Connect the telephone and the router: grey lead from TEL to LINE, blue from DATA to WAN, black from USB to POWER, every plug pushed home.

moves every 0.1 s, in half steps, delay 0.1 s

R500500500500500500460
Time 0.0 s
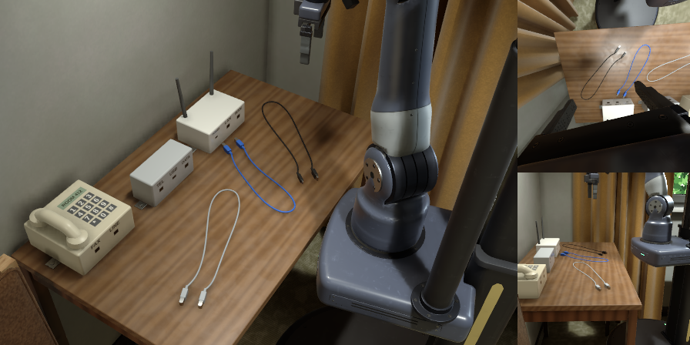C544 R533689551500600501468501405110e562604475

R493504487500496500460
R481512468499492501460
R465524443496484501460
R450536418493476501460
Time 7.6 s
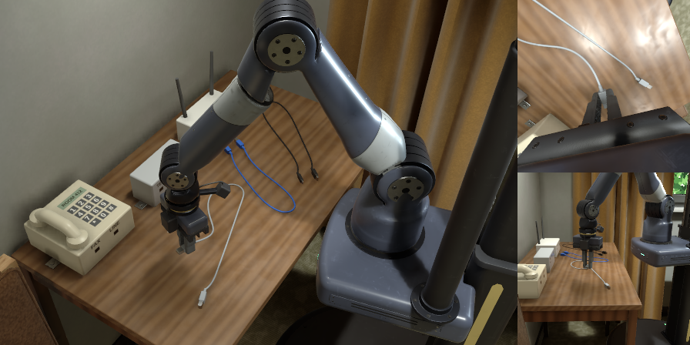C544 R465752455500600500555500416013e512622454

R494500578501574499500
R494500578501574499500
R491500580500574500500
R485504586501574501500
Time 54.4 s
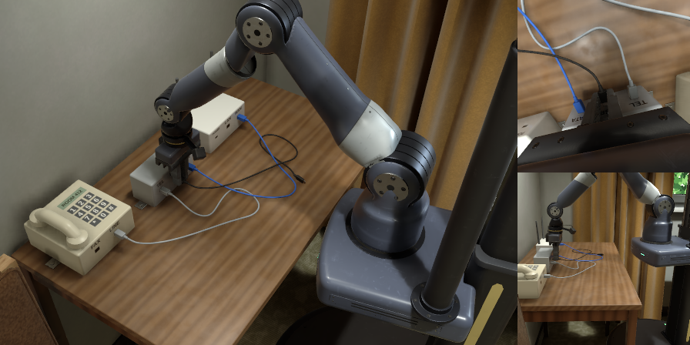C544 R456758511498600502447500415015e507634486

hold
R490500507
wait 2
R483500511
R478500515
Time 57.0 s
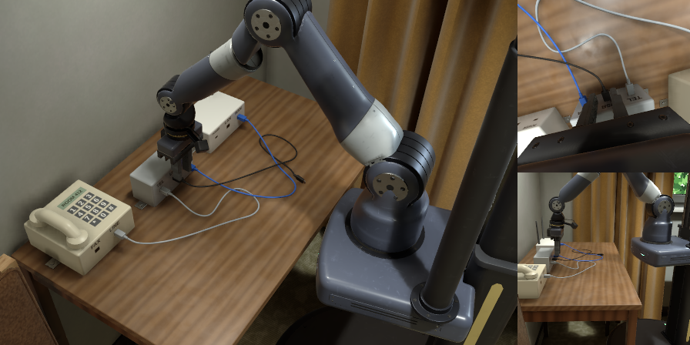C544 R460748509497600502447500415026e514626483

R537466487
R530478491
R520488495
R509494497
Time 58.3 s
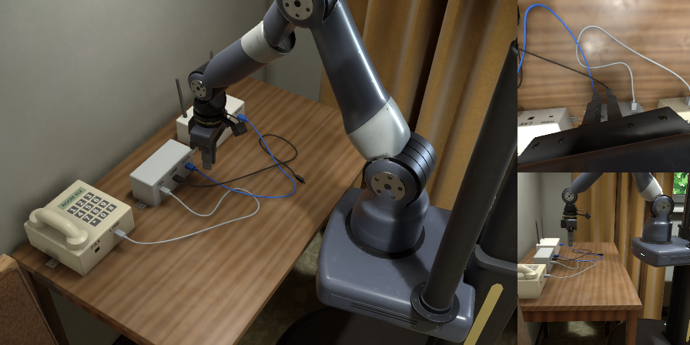C544 R476743509496600496474495403013e524619482

R572498512486420500500
R568500510486420497500
R566500512487422495500
R565500513487422493500
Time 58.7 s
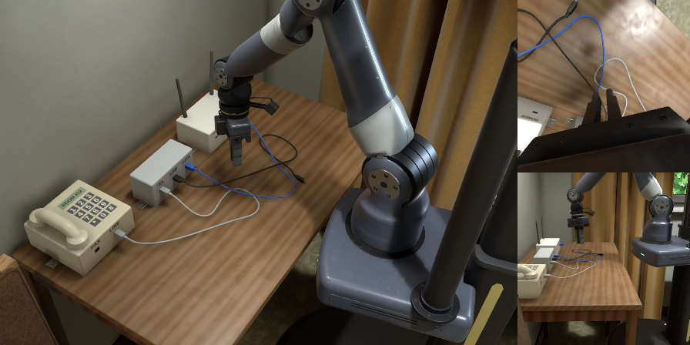C544 R493743512505598483539482410013e531617488

R566498514489420491500
R566502514490422490500
R566506514492422488500
R566512517493422487500
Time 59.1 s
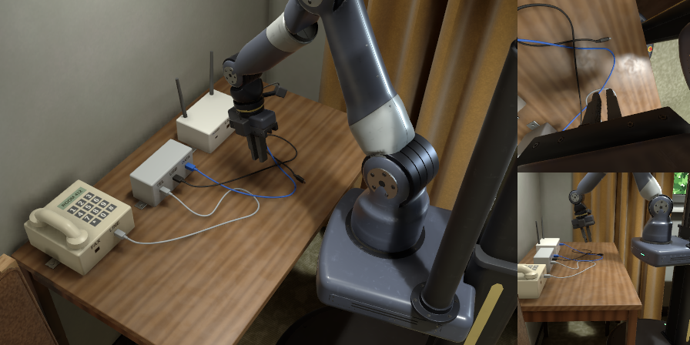C544 R508743515523596484581472449013e532618491

R567518519495422486500
R566530520498422486500
R562538521500424486500
R550540518503436489500
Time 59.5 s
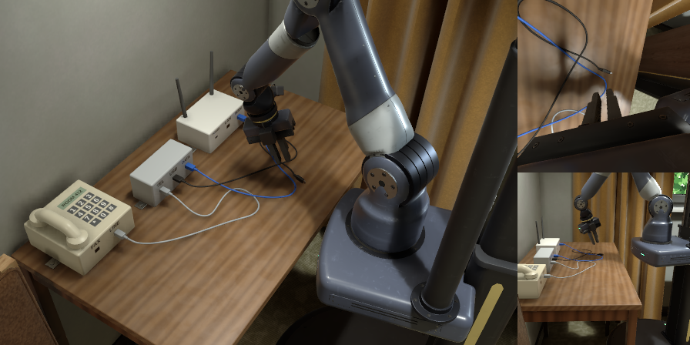C544 R522750520539592500592461502013e529620493

R538540514503450492500
R525532509502464493500
R517524506502478496500
R511514503501490499500
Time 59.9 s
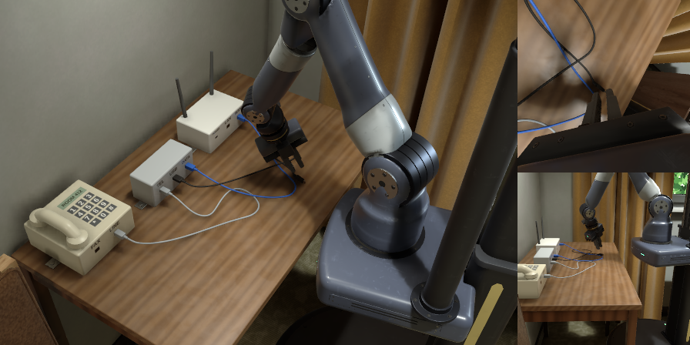C544 R528757522542590513586456528013e526624495

R507508502
hold
hold
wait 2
R501502499500490500500
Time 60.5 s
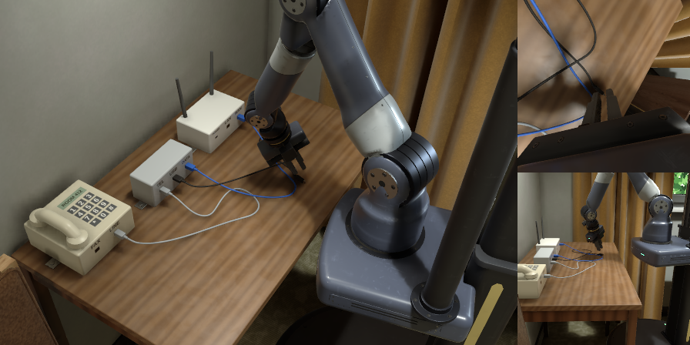C544 R529758523542590514585456529013e525625496

R503504497500478500500
R501506499501464501500
R500508500501454501500
R501508499500458500500
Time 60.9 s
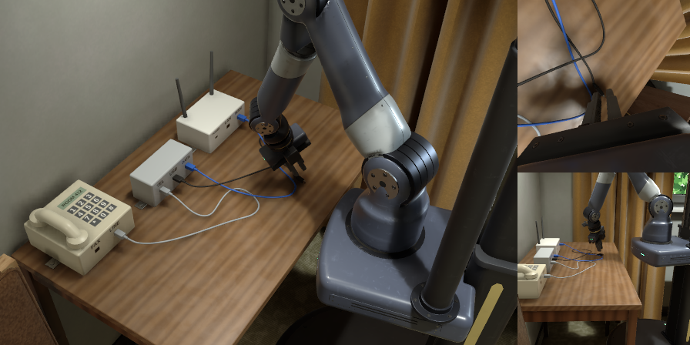C544 R529760522536590524576456549013e524624494

R500506497500466500500
R500506497500478500500
R502506496500486500500
R503504497
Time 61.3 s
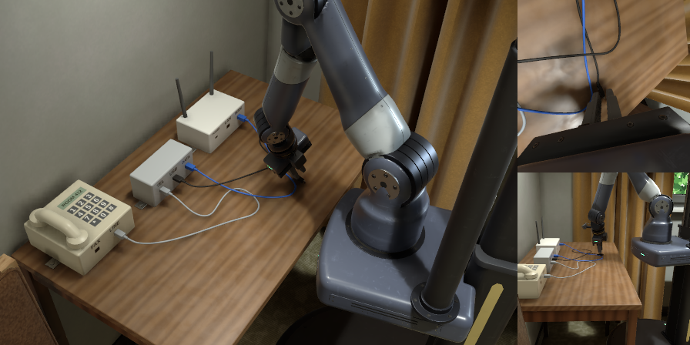C544 R529761522532590530565456562013e523625494

R501502499
R501502499
hold
hold
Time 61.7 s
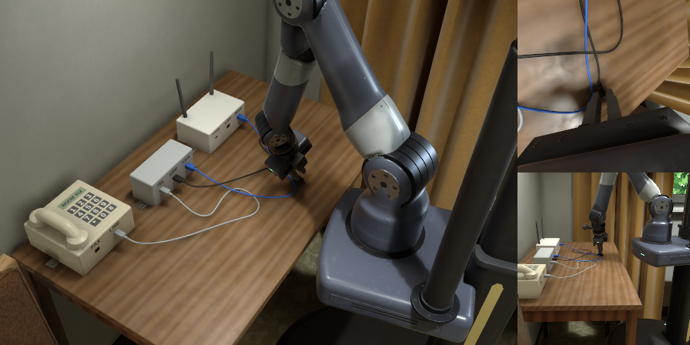C544 R529762521531590531564456563013e523625494

R500512500
R499526501
R499524501
R501514501
R506506503
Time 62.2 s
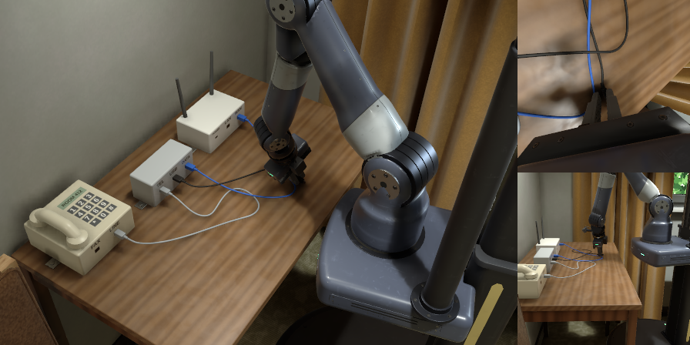C544 R529765521532590531564456563012e520628496

R508506506
R511508509
R512508510499500501500
R511510509490500510500
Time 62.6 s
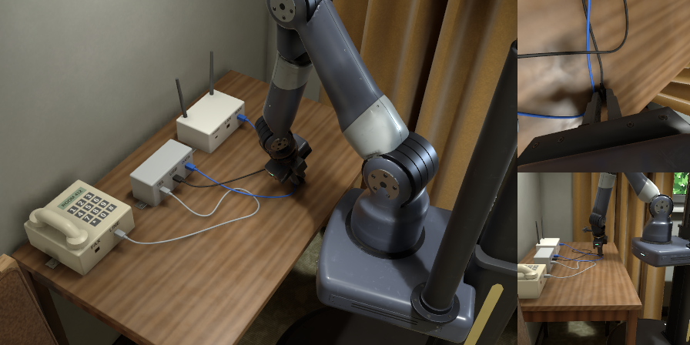C544 R529766522530590530565457563013e521628497

R508512506481500518500
R508510506487500512500
hold
R506508503500500500500
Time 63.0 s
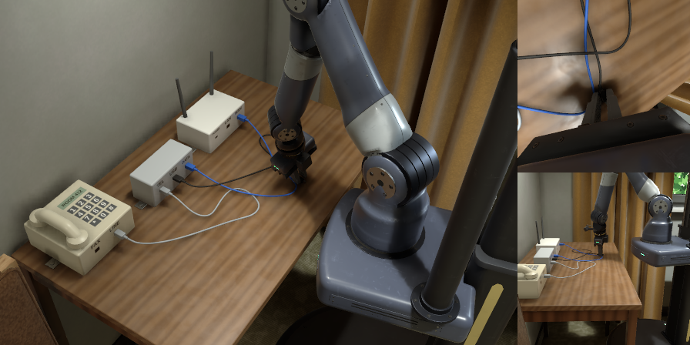C544 R530766523521595522568470567013e527626500

hold
hold
R507504504494514503497
R508502506490528510496
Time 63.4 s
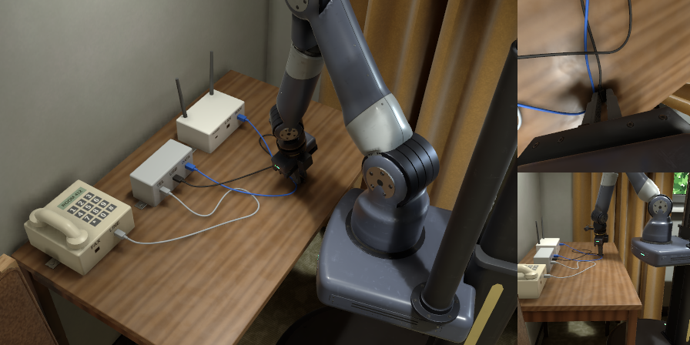C544 R530766523520596522568471567013e528626501

R507504507488532514500
R504502504488532517500
R501502504490532518509
R501504504492532518497
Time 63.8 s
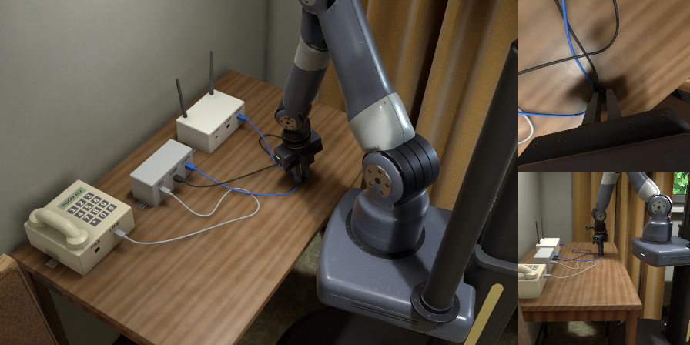C544 R531766524513599508586485550009e535625505

R503502503492532518497
R503502503492528518500
R501502501495518513497
R500502500
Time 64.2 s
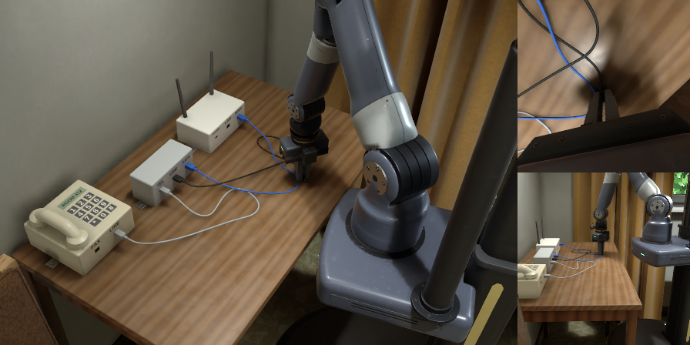C544 R532767524502600501595498532008e540625508

hold
hold
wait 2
R500502500500500500506
hold
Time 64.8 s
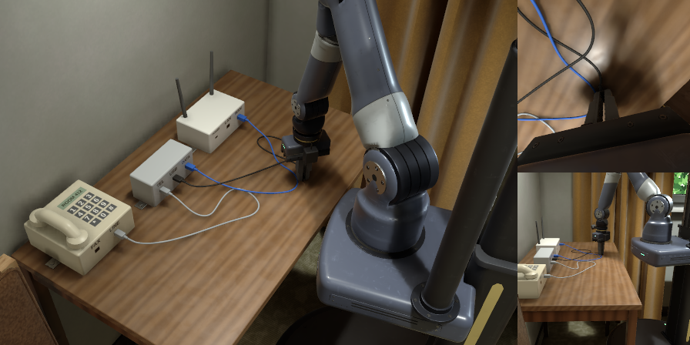C544 R532767524500600500596500529007e541625509

hold
hold
R499492499
R496476496
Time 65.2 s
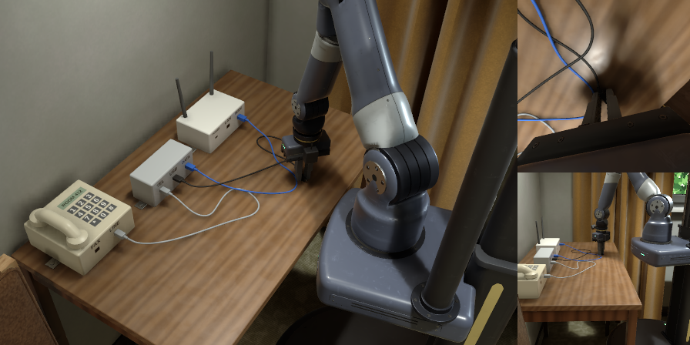C544 R532767524499600500596500529013e541624508

R497470491503490492500
R502480493509472475500
R502492496515460466500
R503496500521458464500
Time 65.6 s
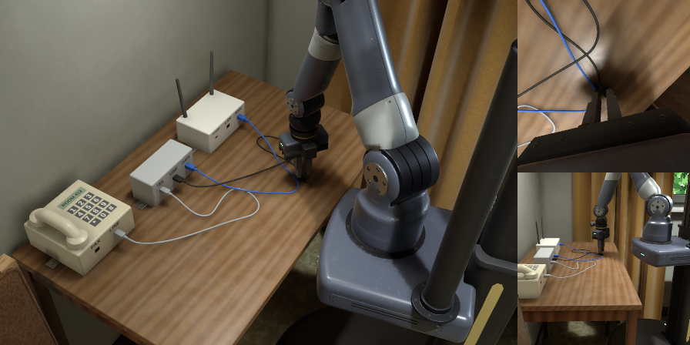C544 R531762523508600504592491538013e539622503

R501496501521460467500
R500496503519466474500
R500498503515474481500
R499498501510482488500
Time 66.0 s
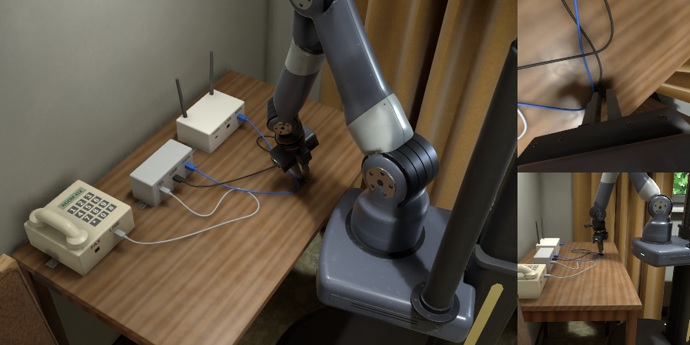C544 R531762523528593523572464559013e528623497

R497500497507490493500
R499500496
R499500496
hold
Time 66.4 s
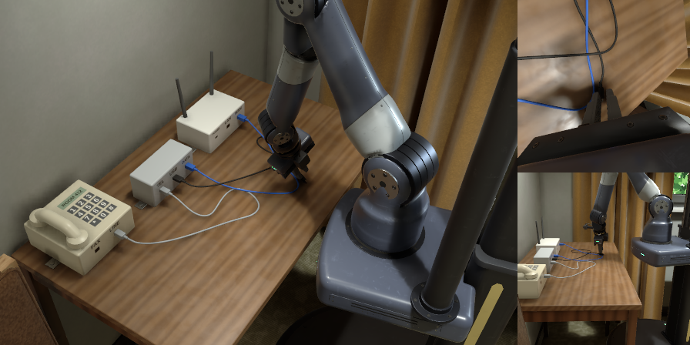C544 R531761523531590531564456563013e524625495

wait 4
R500500500
hold
hold
R500504500500512500500
R501510499500526500500
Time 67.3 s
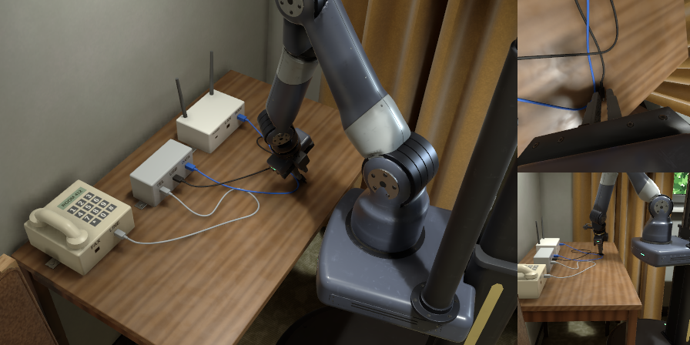C544 R530762523531590531564456563013e524625495

R500512497500530500500
R500510497499528499500
R500510500499518499500
R503510500500506500500
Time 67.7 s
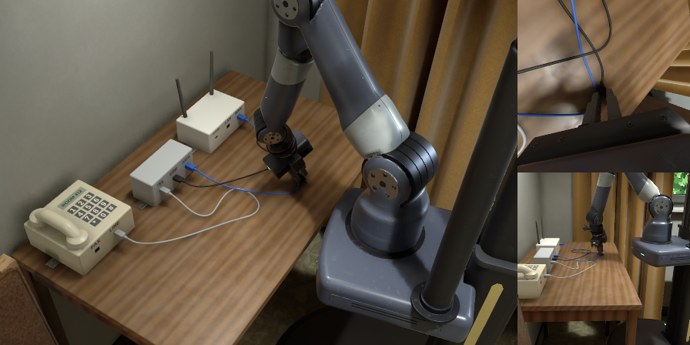C544 R530764522537590523576456547013e521628498

R501510499
R501510499
R504506502
R507506504
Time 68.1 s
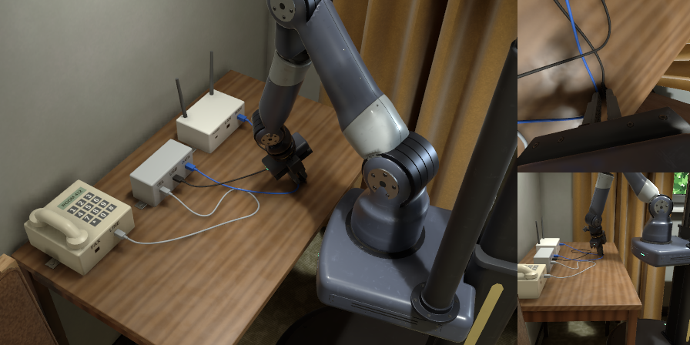C544 R530766522538590523577456546012e521629498

R511506506
R513508507499500501500
R511510506493500513500
R508512503487500524500
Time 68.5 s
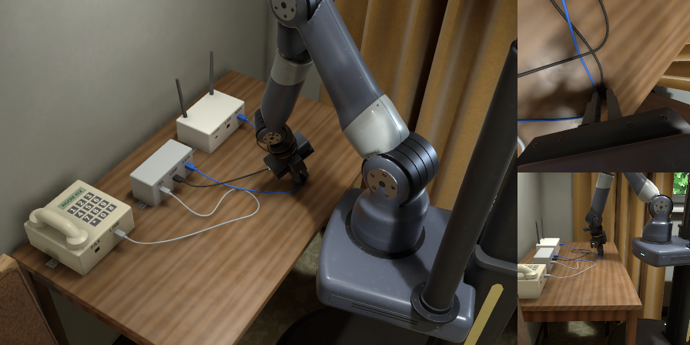C544 R531766523536591522578458547014e524628500

R506512503490500518500
hold
hold
R504506502494510511497
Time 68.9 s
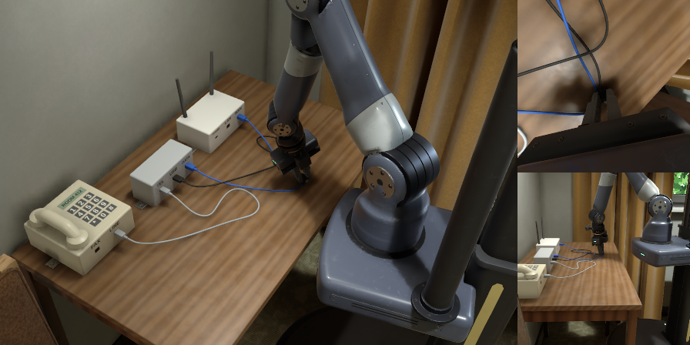C544 R532766523527595516581469549013e528627502

R504504502490520521500
R506504503488522525496
R506504503489522527509
R506504503491524525500
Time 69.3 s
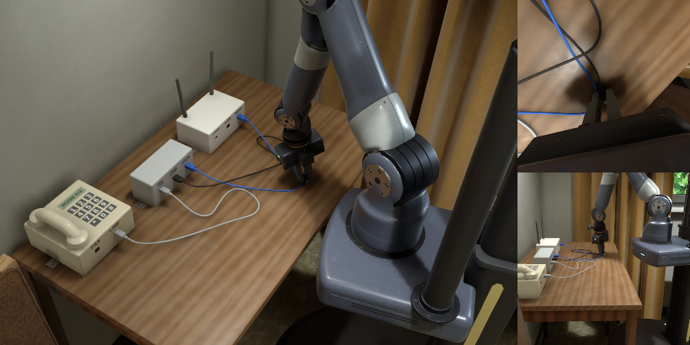C544 R533766524514599506591485539012e537625506

R503504503492522524500
R501504504495514515500
hold
hold
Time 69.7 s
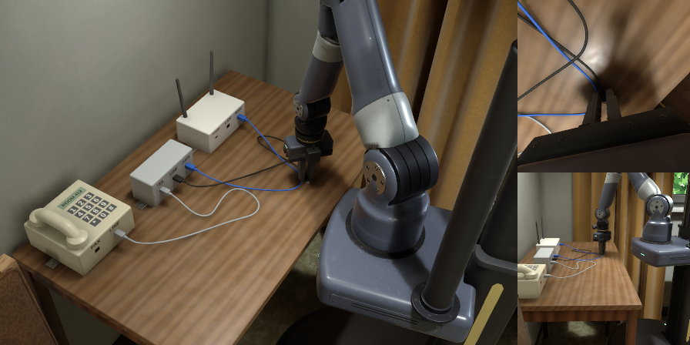C544 R534767524500600500596500527012e542625509

hold
R496482504503512500490
R489460505503526500500
R479446507500548500500
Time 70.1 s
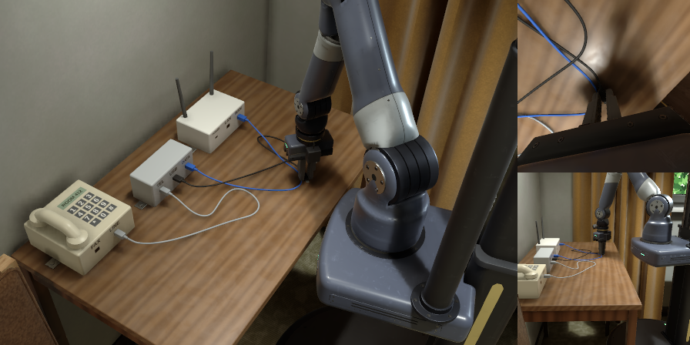C544 R533766525500600500597500523012e542624508

R466442510500568500500
R454454516500576500500
R447470520500578500500
R443484521499578501500
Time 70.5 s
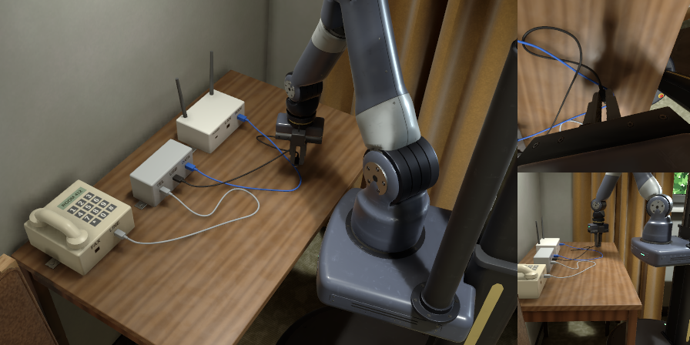C544 R525753528500600501596500471011e543617498

R443492521499578501500
R444498520500578500500
R444500520500580500500
R446500518500580500500
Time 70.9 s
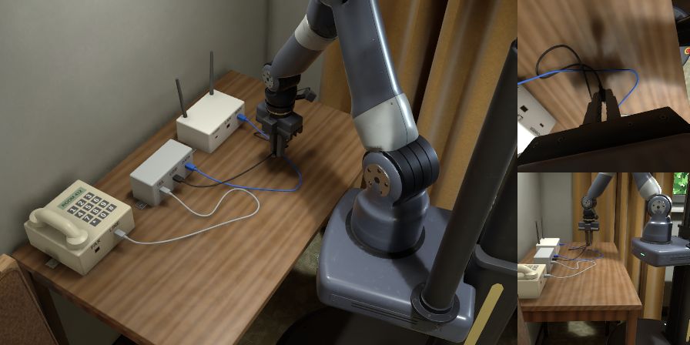C544 R514752532500600500569500427011e539619498

R447500520500578500500
R446500521500578500500
R441502523500578500500
R439506522500578500500
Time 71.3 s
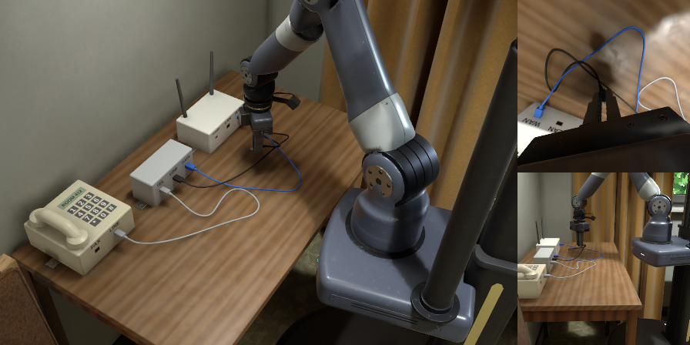C544 R500752537500600500508500400011e531624500

R436508525501576501500
R443510527501564501500
R451512524500550500500
R466514519500530500500
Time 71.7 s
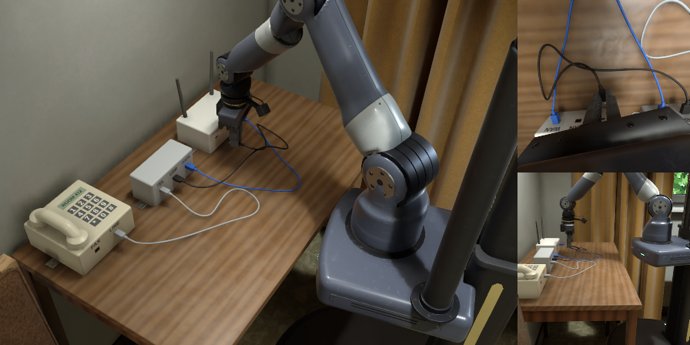C544 R488754541500600500461500408011e525629502

R476512515501514501500
R486508508501506501500
R493504504
hold
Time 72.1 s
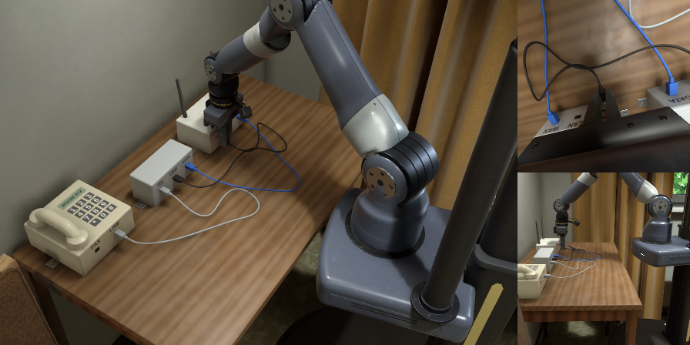C544 R481757545500600500447500415011e521634505

hold
hold
hold
R500498511503502506500
R499498523505502509500
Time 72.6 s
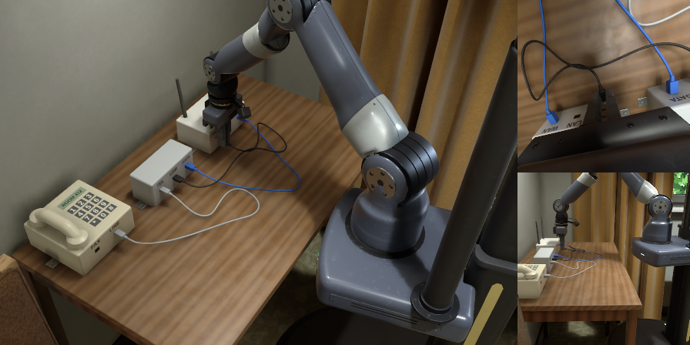C544 R481757546498600501447500415011e521634505

R498500518506502506500
R496502510503500503500
R494504506
R494506506
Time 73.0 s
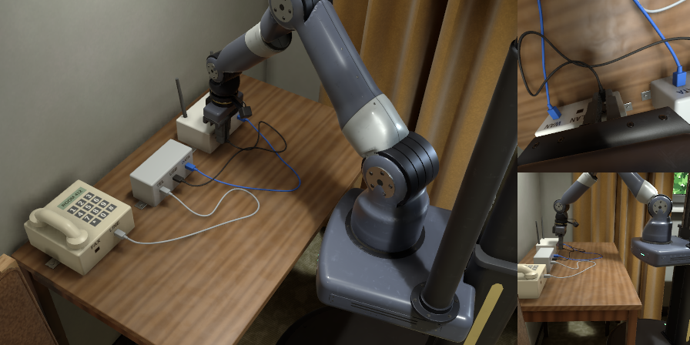C544 R480757549496600503447500415011e522634506

R493504504
R493504504
R490502507
R486502508
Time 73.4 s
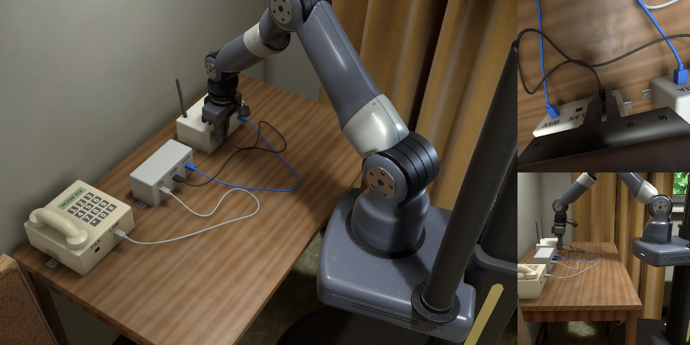C544 R479758549496600503447500415011e521636507

hold
R491502505
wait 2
R487502510
R481500512
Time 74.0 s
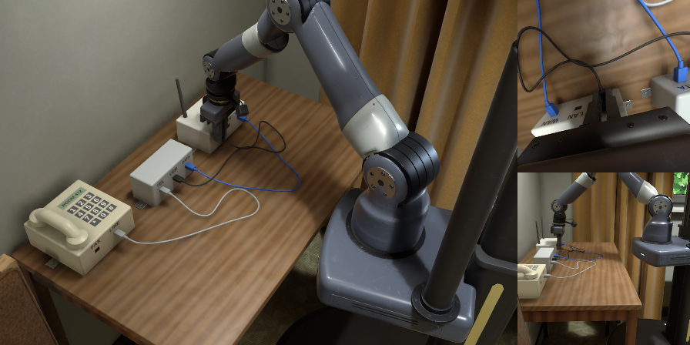C544 R478758550496600503447500415011e521636507

R477500514
R476500515
R474502516
hold
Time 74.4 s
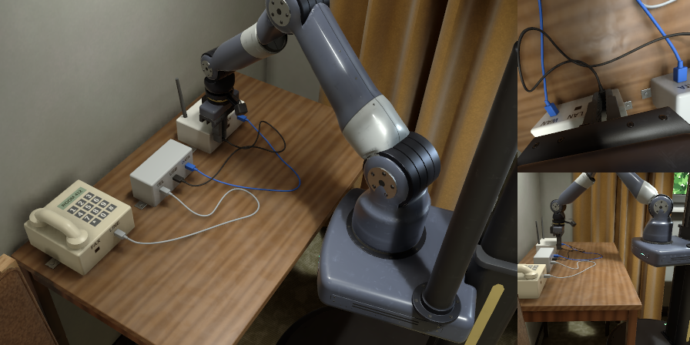C544 R478758550499600501447500415011e520637507

hold
hold
R487500510
R497500503
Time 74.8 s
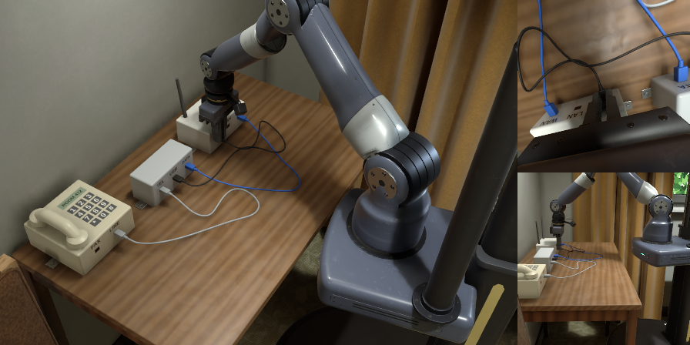C544 R478758550499600501447500415011e520637507

R500498500
R501498499
R501498499
hold
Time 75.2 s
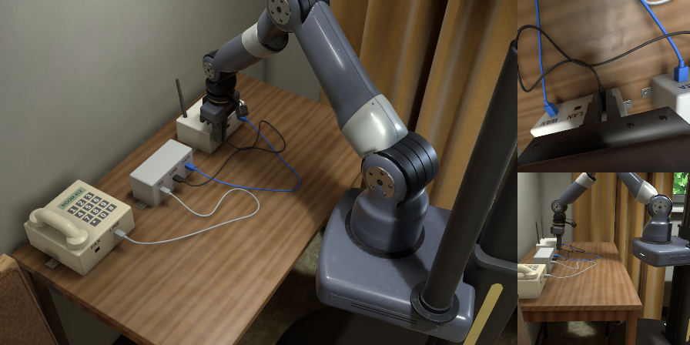C544 R478758550496600503447501415011e521636507

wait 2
R503498497
hold
R504496496
hold
